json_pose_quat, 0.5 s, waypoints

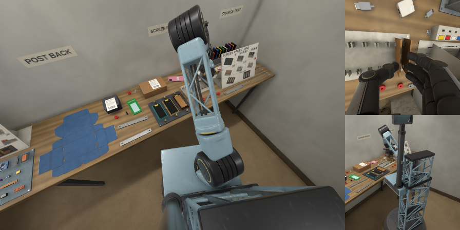R 807 -235 100, 13 -34 -93, 33 -87 36, 15, tips 0 -21 175, 30 20 178, 0 18 178, -30 20 178. Base. Camera 8 193 805, 52 -7 -85, -14 -99 0
{"arm": {"position": [0.807, -0.235, 0.100], "rotation": [0.182, 0.967, 0.178, 0.032], "gripper": 0.015, "thumb": [0.000, -0.021, 0.175], "index": [0.030, 0.020, 0.178], "middle": [0.000, 0.018, 0.178], "ring": [-0.030, 0.020, 0.178]}, "base": [0.000, 0.000, 0.000]}

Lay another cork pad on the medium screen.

{"arm": {"position": [0.809, -0.239, 0.097], "rotation": [0.184, 0.966, 0.178, 0.036], "gripper": 0.010, "thumb": [0.000, -0.018, 0.176], "index": [0.030, 0.017, 0.178], "middle": [0.000, 0.017, 0.178], "ring": [-0.030, 0.017, 0.178]}}
